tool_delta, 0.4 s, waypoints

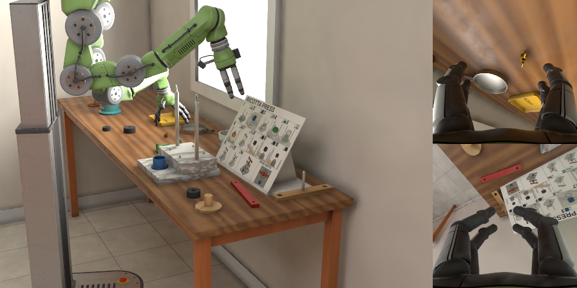R 66 407 1900, 33 94 4, -2 -4 100, 29, tips 18 -23 146, 18 22 147, -18 22 146, -18 -23 147. L -202 693 2587, 20 94 27, -96 14 23, 126, tips 19 74 146, 18 -74 147, -18 -74 147, -18 74 146. Base. Camera 1540, 0 30 95, 100 0 0

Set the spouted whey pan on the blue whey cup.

R501499499500500500501t500500499i500500500m500500500r500500500 L501501498500500500499t500500500i500500500m500500500r500500500 B566545445
